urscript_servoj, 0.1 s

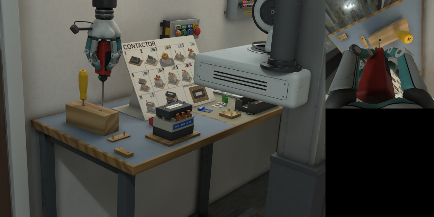R joints -14 33 98 0 48 89, 601 138 230, 1 0 -100, 26 -97 0, 38, tips 0 -30 145, 26 -7 146, 16 23 146, -13 19 146, -26 -8 146. Torso joints 784. Base. Camera -519 1077 548, 64 -71 -30, -73 -68 4
servoj([-0.2471, 0.5832, 1.7190, 0.0032, 0.8296, 1.5542])
rq_move(194)
set_thumb([0.000, -0.030, 0.145])
set_index([0.026, -0.007, 0.146])
set_middle([0.016, 0.023, 0.146])
set_ring([-0.013, 0.019, 0.146])
set_little([-0.026, -0.008, 0.146])
set_torso([0.784])
set_base([0.000, 0.000, 0.0000])

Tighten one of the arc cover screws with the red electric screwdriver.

servoj([-0.2077, 0.4478, 1.8808, 0.0021, 0.8065, 1.5650])
rq_move(218)
set_thumb([0.000, 0.006, 0.122])
set_index([-0.019, 0.005, 0.107])
set_middle([-0.013, -0.018, 0.105])
set_ring([0.011, -0.019, 0.106])
set_little([0.022, 0.006, 0.103])
set_base([0.000, 0.000, -0.0001])
